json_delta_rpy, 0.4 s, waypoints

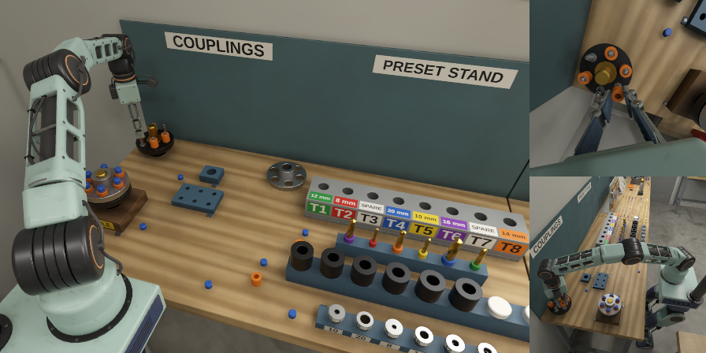R 640 277 117, 0 0 -100, -81 -59 0, 25. Base. Camera -225 -414 797, 72 21 -66, 28 -96 -1

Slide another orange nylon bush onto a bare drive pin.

{"arm": {"position": {"x": -0.3, "y": -0.6, "z": -9.4}, "rotation": {"roll": -0.1, "pitch": 0.3, "yaw": 0.7}, "grip": 0.12}, "base": {"forward": 0.1, "left": 0.1, "turn_left": 0.0}}
